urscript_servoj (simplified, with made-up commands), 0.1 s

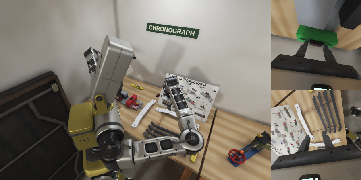R joints 98 15 -75 96 -94 97 139, 441 18 293, 24 12 -96, -82 -50 -27, 42. L joints 19 119 -71 116 70 -63 -31, 111 612 86, -37 44 -82, -77 -64 0, 53. Torso joints 433. Base. Camera 63 -502 886, 22 76 -61, 96 -28 -1
right: servoj([1.7019, 0.2577, -1.3039, 1.6722, -1.6363, 1.6958, 2.4301])
right: rq_move(158)
left: servoj([0.3282, 2.0683, -1.2379, 2.0190, 1.2228, -1.0924, -0.5475])
left: rq_move(133)
set_torso([0.433])
set_base([0.000, 0.000, 0.0000])

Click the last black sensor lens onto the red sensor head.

right: servoj([1.7011, 0.2595, -1.3039, 1.6744, -1.6365, 1.6953, 2.4305])
left: servoj([0.3327, 2.0858, -1.2274, 2.0319, 1.2384, -1.1005, -0.5578])
set_base([0.000, 0.000, -0.0003])
